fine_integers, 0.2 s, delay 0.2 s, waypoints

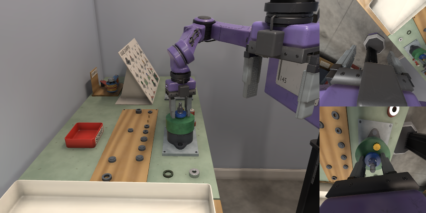R 443 -153 110, 0 0 -100, -100 -10 0, 45. L 375 282 333, 0 0 -100, 38 -92 0, 94. Base. Camera 616 648 500, -11 -91 -41, -99 14 -3
44251,-15293,11048,-23254,21094,-17,4489,37451,28193,33287,-30771,-6118,-3,9400,0,0,0

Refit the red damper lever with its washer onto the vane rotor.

44283,-15274,11776,-23259,21153,60,5660,37433,28183,33234,-30773,-6119,0,9400,-1,2,-2
